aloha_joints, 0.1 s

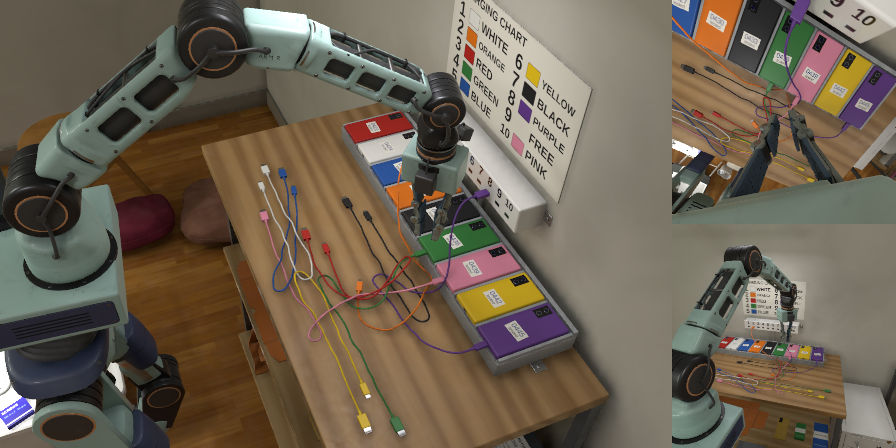R joints 4 46 -5 74 7 59 -59, 639 -61 179, 4 4 -100, 74 -67 0, 19. Torso joints 436. Base. Camera 240 -873 1087, 19 68 -71, 96 -28 -1
[0.068, 0.796, -0.084, 1.284, 0.116, 1.035, -1.024, 0.14, 0.436, 0.000, 0.000, 0.000]

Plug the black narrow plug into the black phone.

[0.003, 0.766, -0.026, 1.348, 0.072, 1.002, -1.112, 0.14, 0.436, 0.000, 0.000, 0.000]
